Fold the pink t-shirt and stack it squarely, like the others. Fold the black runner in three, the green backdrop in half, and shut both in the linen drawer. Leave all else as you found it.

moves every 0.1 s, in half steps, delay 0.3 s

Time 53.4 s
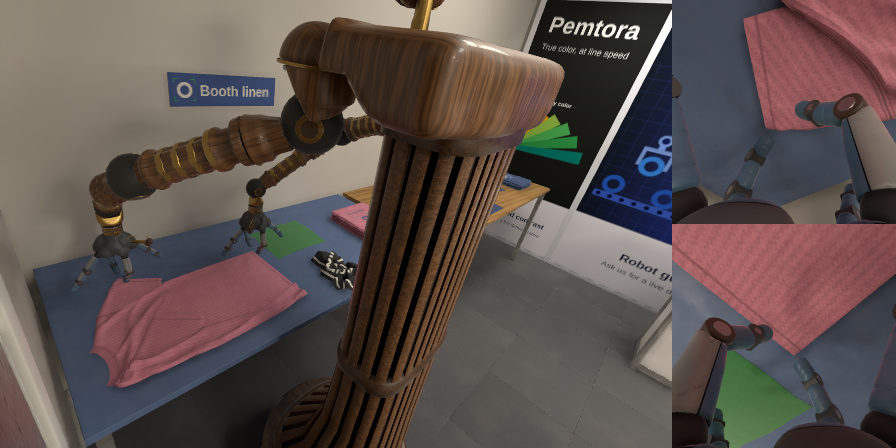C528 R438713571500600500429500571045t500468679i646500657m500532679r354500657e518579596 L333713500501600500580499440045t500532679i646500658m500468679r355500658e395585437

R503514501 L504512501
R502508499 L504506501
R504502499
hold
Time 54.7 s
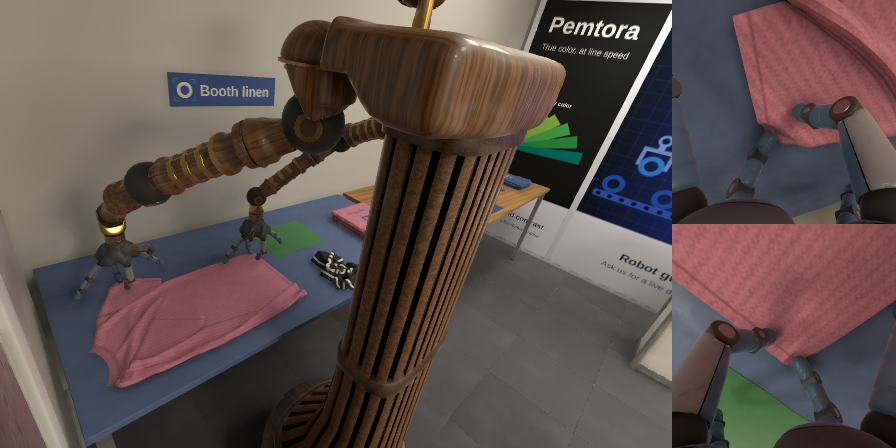C528 R439721570500600500428500570034t500474678i646500657m500528678r354500657e517584593 L334721500500600500580500440034t500526678i646500658m500473678r355500658e399591443

R509502497t500504500m500495500 L511502496t500496501m500504501
R509504495t500504500m500495500 L511502494t500496500m500504500
R507504495t500504500m500495500 L509502495t500495500m500504500
R509502495t500503501m500496501e492500496 L509502497t500496500m500504500
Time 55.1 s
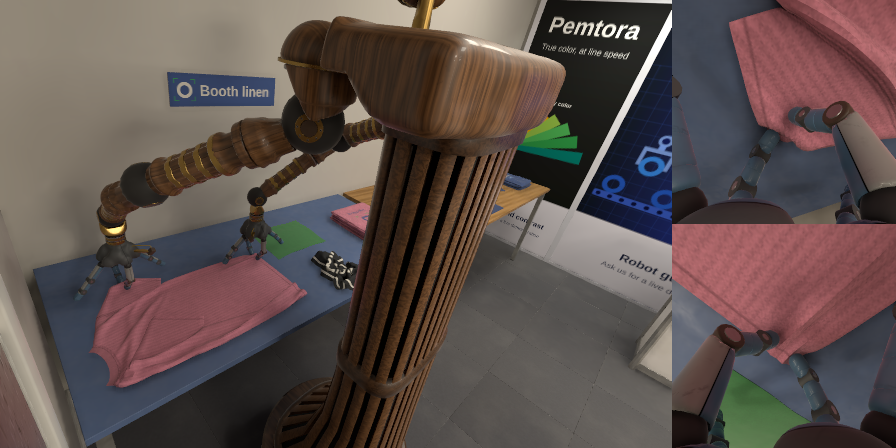C528 R439721569499600500428500570024t500479679i646500657m500523679r354500657e518584593 L335721499500600500580500440022t500520679i646500658m500478678r355500658e398591440

R509502497t500503501m500496501 L509502497t500496501m500503501e503500508
R509502497t500504501m500495500 L511502496t500496501m500504501e501498508
R509504497t500504500m500495500 L511502496t500496501m500503501
R508504497t500504500m500495500 L508502497t500496500m500504500
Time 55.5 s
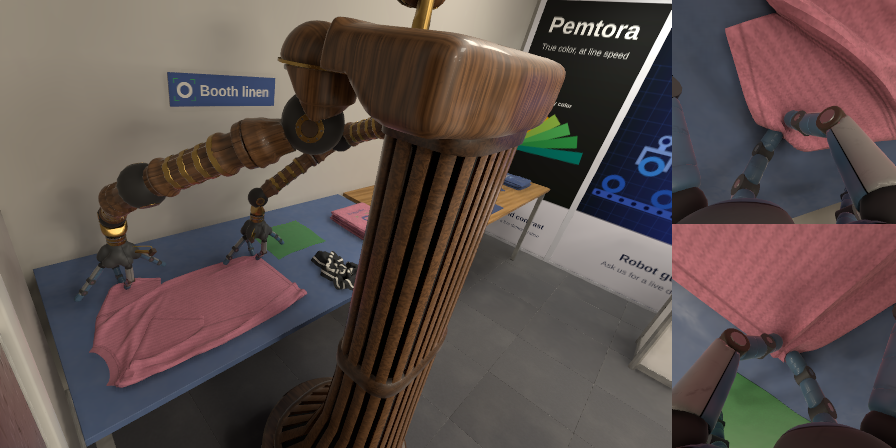C528 R440721569499600500428499570012t500485678i646500657m500516679r354500657e518584594 L336721499500600500580500440010t500513678i646500658m500484678r355500658e398591438

Rt500504500m500495500 Lt500495500m501505500
Rt500504500m500497500 Lt500496500m501500500
Rt500503499m500495498 L506504498t500490494i498500502m500514492r501500500
Rt500516490i497500503m500476485r503500503 Lt500477485i495500505m500532478r504500503
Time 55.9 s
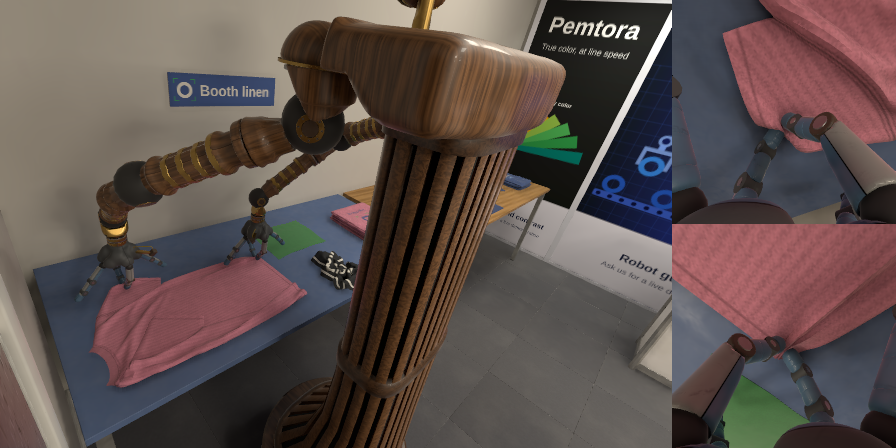C528 R441720568499600500428499570003t500489679i646500657m500511679r354500657e518583594 L336720498500600500580500440003t500509679i646500658m500487679r355500658e397589437

Rt500527481i494500505m500461470r505500505 Lt500468475i493500506m500546462r507500506
Rt500533475i492500506m500454460r508500506 Lt500467474i492500507m500546461r507500505
Ri492500506r508500506 Li492500506r506500504
Ri492500506r508500506 Li492500506r505500504
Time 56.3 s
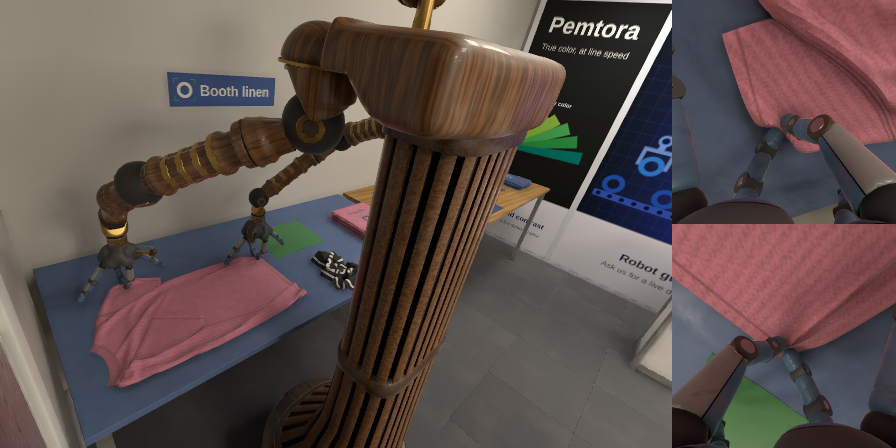C528 R441720568499600500428500570000t500490679i645500658m500510679r355500658e518583594 L336720498500600500580500440000t500507679i643500660m500487679r361500663e397589437

Ri492500505r508500505 Li492500506r501500501
Ri492500505r508500505 Li492500505r499500499
R506502498i492500505r508500505 L508496497
R506496498i493500504r508500505 L509486495i498500501
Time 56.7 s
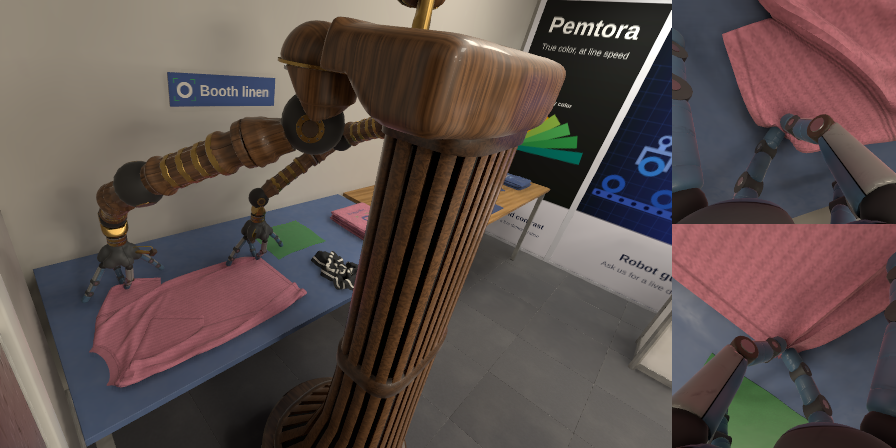C528 R441720568499600500428500570000t500491679i635500666m500510679r365500666e518583594 L336721498500600500580500440000t500507679i634500668m500488679r371500671e397589437

R508490497i493500504r508500504 L512472492500502500500i496500502
R509484495i493500504r508500504 L517460488i495500503
R511478494i494500503r507500504 L521450482500502500500r496500497
R512474492i494500503 L524446479500504500500i496500502
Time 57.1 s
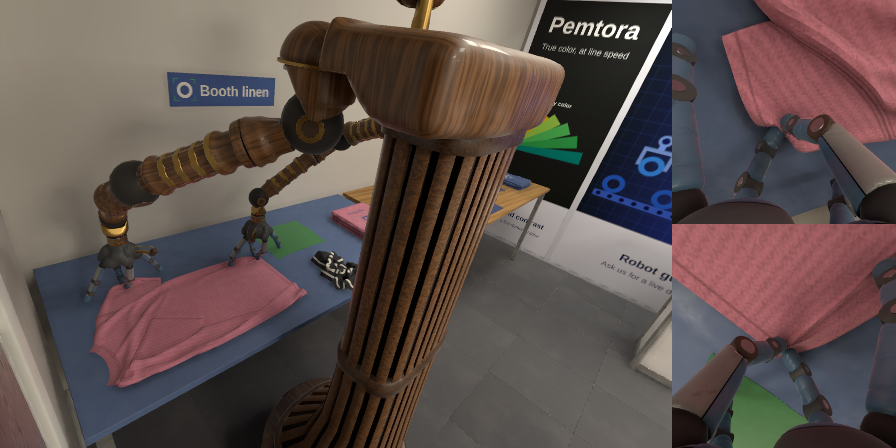C528 R441720568500600500428500570000t500491679i625500672m500510679r376500673e518582595 L338718497500600500580500439000t500507679i627500672m500488679r375500674e395587432

R512474492i495500503r504500502 L526446478e483462459
R512476492 L530450477499502498500e488464460
R512478492r502500501 L531452474499504498500i498500501e490466459
R514480491 L532454471i498500501e493468458
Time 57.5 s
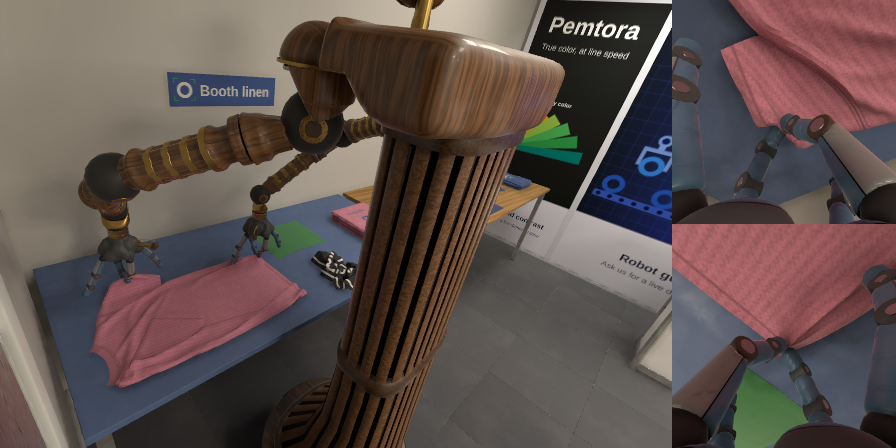C528 R443715566499600500428500570000t500491679i618500675m500510679r382500676e519580597 L341709493499600500578501438000t500507679i621500675m499488679r377500675e392581422

R515482488 L534456471499502498500e496470459
R515482488 L537460468499504498500e497470461
R517482488 L538464465i498500500e499476462
R517482488 L540466464499502498500e502476459
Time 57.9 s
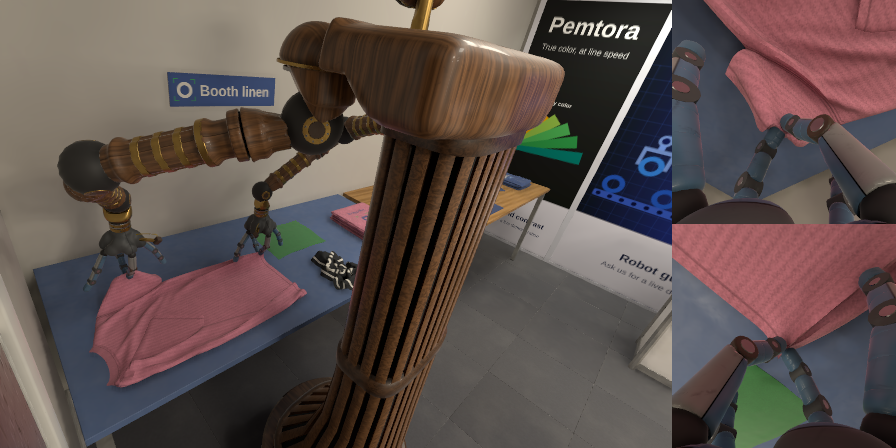C528 R445711564499600500428499570000t500491679i616500677m500510679r384500677e521577599 L348699488499600500577501436000t500507679i619500676m499488679r377500675e389571411

R517486488 L542472464499504498500i498500500e503478461
R519490487 L542476464i499500501e505478460
R518490485 L546480462499502498500i499500501e507484461
R518490485 L545482460500502500500e509486461
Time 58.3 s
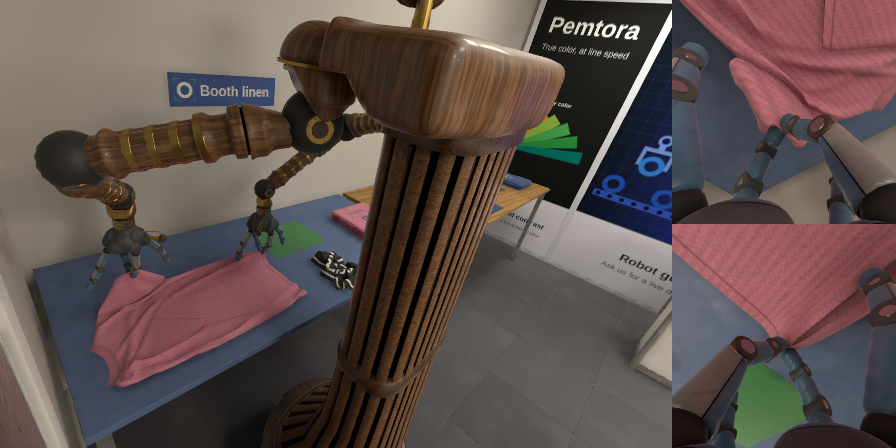C528 R448707561499600500428499570000t500491679i616500677m500510679r385500677e522574601 L356691480500600500576500435000t500507679i617500676m499488679r377500675e389564399

R518494485 L545488459500504500500e510488462
R519496487 L547492460499504498500e511490464
R519498487 L547496460499502498500e511494466
R519500487 L546502458499504498500e512496468
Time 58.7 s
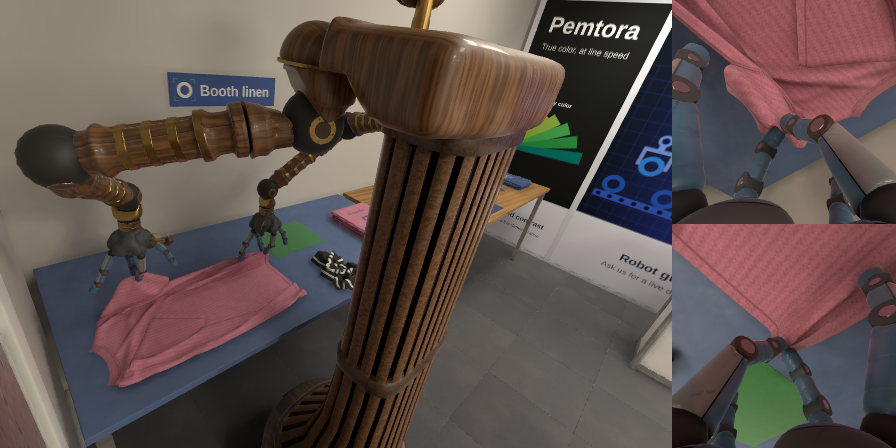C528 R452705558499600500428500570000t500491679i616500677m500510679r385500677e524573603 L366687470499600500574501432000t500507679i616500677m499488679r377500675e391558386

R518500485 L547506460e513498470
R518500485 L545508460500502500500e514502469
R518504485 L547512460500502500500e515506471
R518506485 L546516462499504498500e514508474
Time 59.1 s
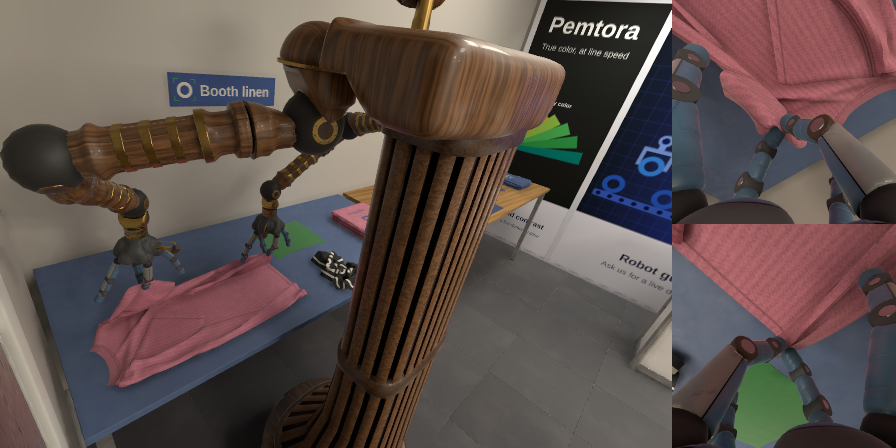C528 R455705555500600500428500570000t500491679i616500677m500510679r385500677e525573603 L375688462500600500572500431000t500507679i616500677m499488679r377500675e393557380

R518508485e494506496 L544522463499504498500e517512475
R519512487 L542526464
R517512488 L540530464500504500500e530540466
R515514488 L538534465e537550461
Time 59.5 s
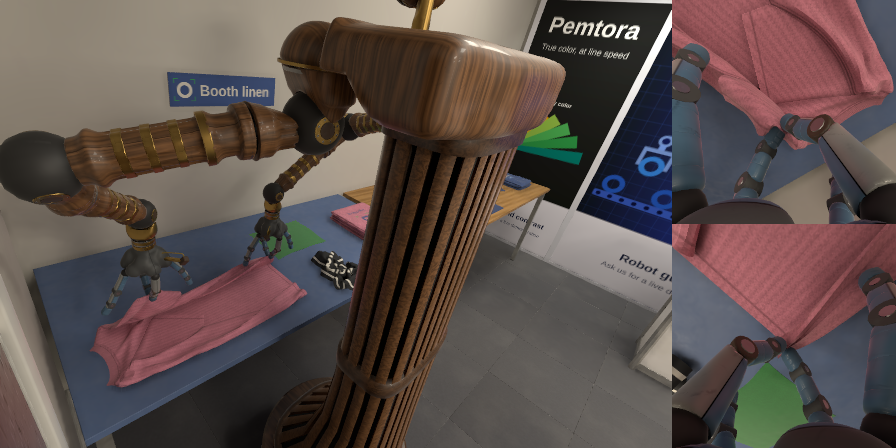C528 R458706552499600500428500570000t500491679i616500677m500510679r385500677e525574603 L384691454500600500571500429000t500507679i616500677m499488679r377500675e397557372

R515514488 L537536468500502500500e530542472
R515516488 L534540471498504501500
R514518491 L532544476498504501500
R513520493 L528546477500504500500
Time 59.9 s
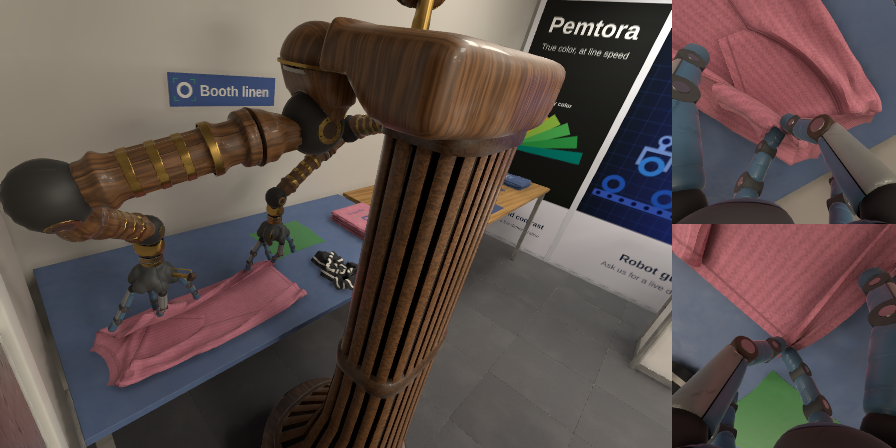C528 R461710549500600500428500570000t500491679i616500677m500509679r385500677e525576603 L392698446500600501569500428000t500507679i616500677m499488679r377500675e404564364

R511518494 L524542479
R509516495 L521538482500502500500e523538492
R507512495 L517532488e526542491
R505508496 L512522492e523534492
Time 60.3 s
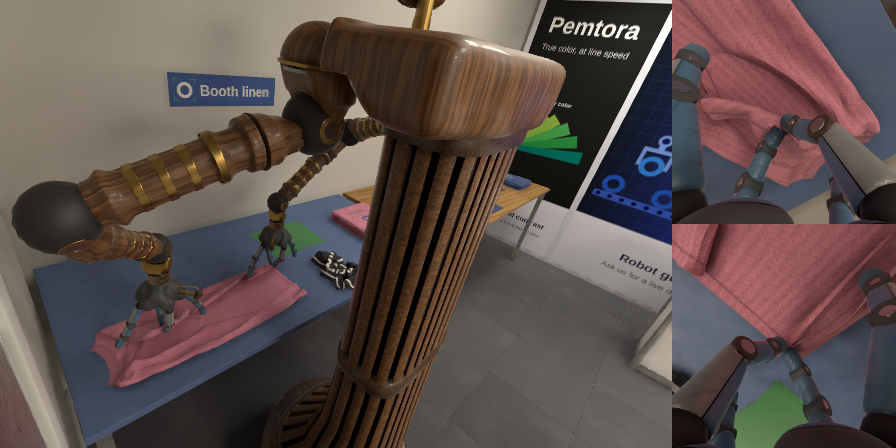C528 R464714547500600500428500570000t500491679i616500677m500509679r385500677e526580601 L399710440501600500567500426000t500507679i616500677m499488679r377500675e409572360

R504504499 L507510495e512520498
L504502499e504510501
hold
L503498501501502502500
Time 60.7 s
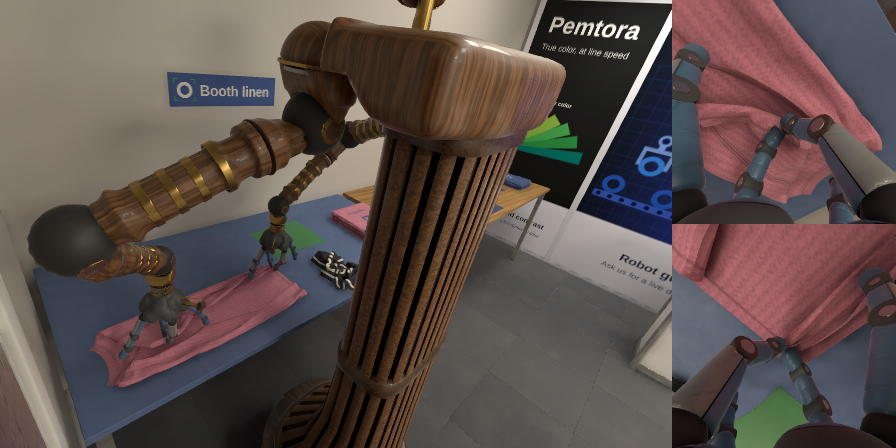C528 R464717546500600500428500570000t500491679i616500677m500509679r385500677e526581600 L401715438501600500566500425000t500507679i616500677m499488679r377500675e414579357

hold
hold
hold
R505502496t500532475m500456461 L504500499t500468475m501545462
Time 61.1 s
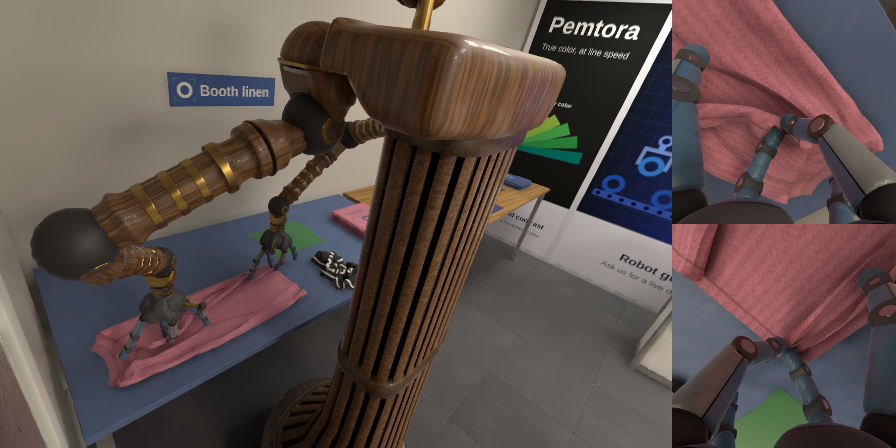C528 R464717546500600500428500570000t500491679i616500677m500509679r385500677e526581601 L401715438500600501566500425000t500507679i616500677m499488679r377500675e415579357

R507504495t500521483i506500497m500468473r493500497 L505504496t500479483i506500497m501533474r491500495
R507504495t500494496i517500491m500498492r481500490 L507504495t500505495i517500491m501504492r482500488
R507502495t500477500i522500487m500524499r478500487 L507502495t500526500i523500486m501479499r478500484
R507500495t500477500i519500487m501530501 L507500495t500529501m501472502
R507500495t500476502i514500489m501530505r488500491 L507500495t500526502i514500490m500471504
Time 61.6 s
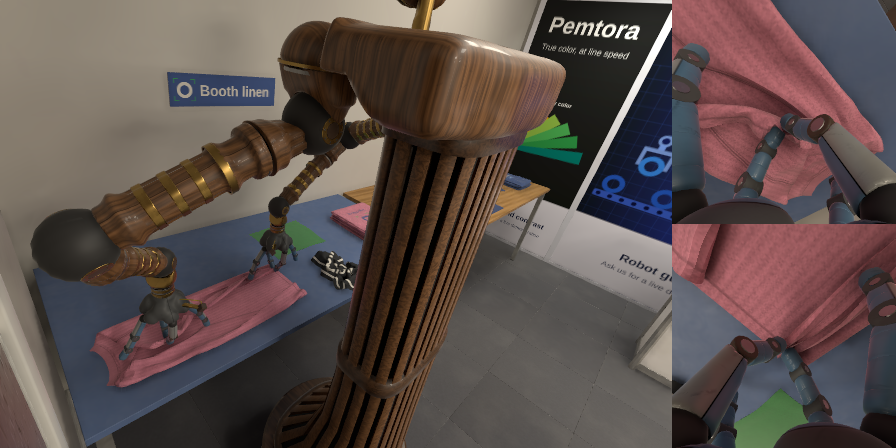C528 R465717546500600500428500570000t500490678i619500676m500509678r381500676e526582600 L402716437500600501566500425000t500508679i619500676m499489678r375500673e415580357

Rt500490501i510500492m500514503r490500492 L507498495t500510500i510500492m500486502
R506498498m500503501 Lt500502500m500497500r496500496
R507498495 L505498496m500501501
R507500495t500501500e492496496 L507498495t500499501
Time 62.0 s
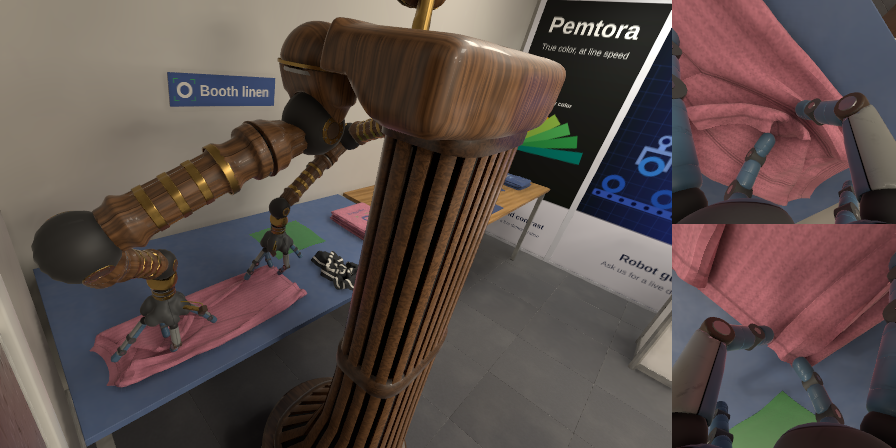C528 R466718545500600500428500570048t500466678i640500663m500534678r361500664e527583600 L402716436500600501566500425051t500536679i639500663m500466678r358500661e416580356

R507500495e490496497 L507498495t500499500r496500496
R506498498e495500498 L507498495t500499500
R507498495 L507498495
R507498495 L507498495
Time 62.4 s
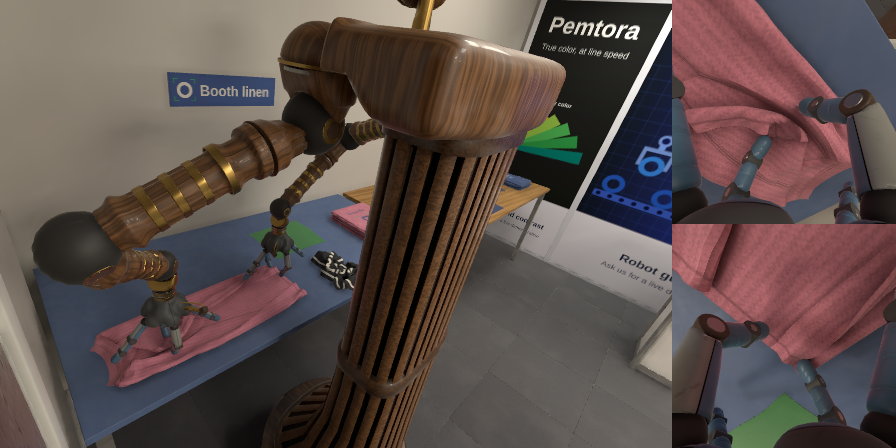C528 R467718544500600500428500570056t500462679i646500657m500538679r355500658e526582600 L403716436500600501566500425057t500538679i646500657m500462679r357500661e417580355

R507500495 L507500495
R507498495 L505498496
R507498495 L505498496
R507498495 L507498495
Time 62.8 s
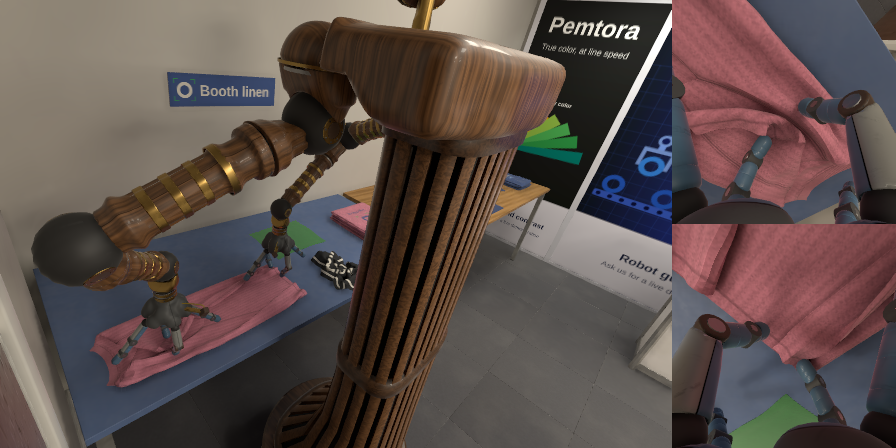C528 R468718543500600500428500570055t500463679i646500658m500537679r354500658e526582600 L404716435500600501566500425055t500537679i646500657m500462679r357500661e417580354

hold
hold
hold
R503496501 L503494501
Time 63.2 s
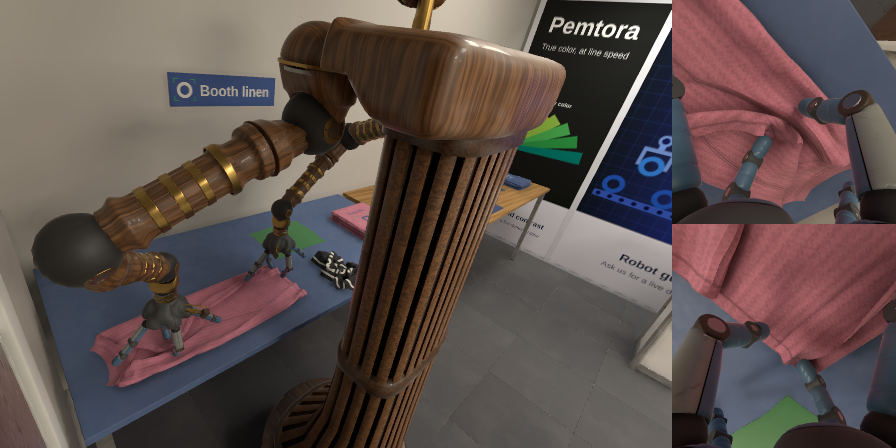C528 R468718542500600500428500570055t500463679i646500658m500537679r354500658e527583600 L405716434500600501566501425055t500537679i646500657m500462679r357500661e418580354

R502482499e495482498 L503480501e494482506
R502464499e495466498 L503464501e494466506
R503452501e497458499 L504452499e495458504
R504454501e500460500 L504452499e497460503
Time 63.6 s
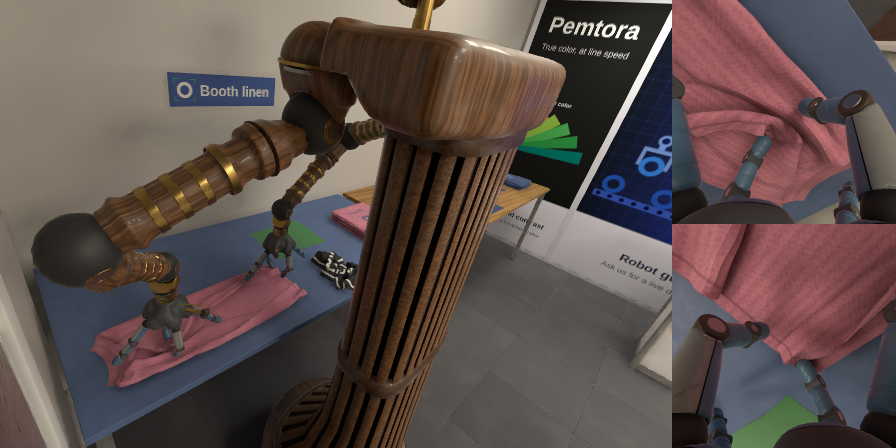C528 R469717542500600500428500570055t500463679i646500658m500537679r355500658e527583600 L405716434500600501566500425055t500537679i646500657m500462679r357500661e418579354

R502456499e497460499 L503456501e497460503
R502466499e495466493 L503466501e496468508
R502482499e495478493 L502482499e497480510
Le498496507
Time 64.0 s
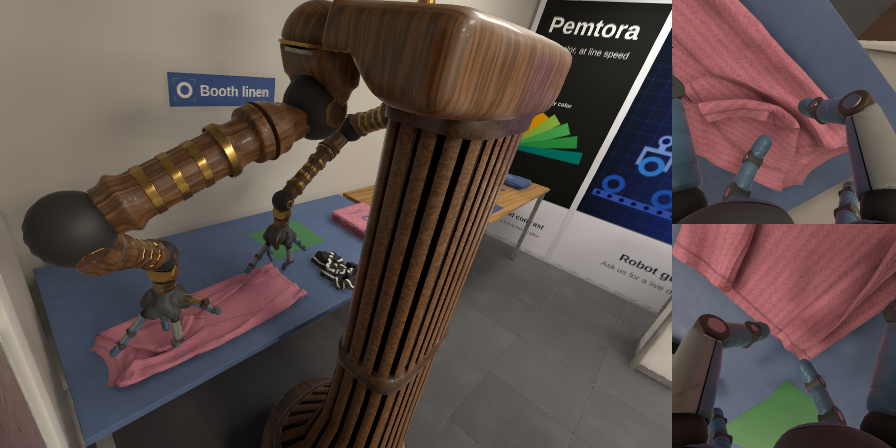C528 R468707542500600500428500570055t500463679i646500658m500537679r354500658e527574601 L405706434500600501566500425055t500537679i646500657m500463679r357500661e417570353

hold
R503498501
hold
R504498501500498500500
